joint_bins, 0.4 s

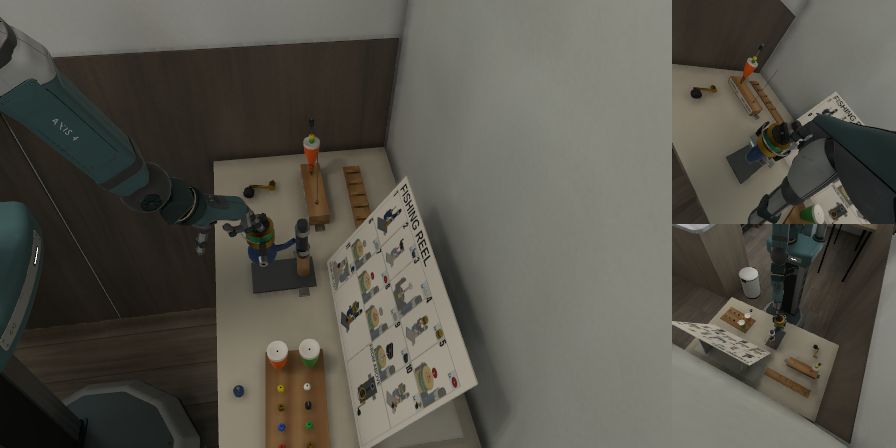R joints -21 21 138 -15 0, 459 170 200, 0 0 -100, 93 36 0, 73, tips 15 -12 123, 15 109 122, 7 44 74. Torso joints 737. Base. Camera 556 -442 973, 11 63 -77, 99 -12 4

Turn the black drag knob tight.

125 125 134 125 129 189 128 128 128 129 126 129 128 128 128 128 128 128 128
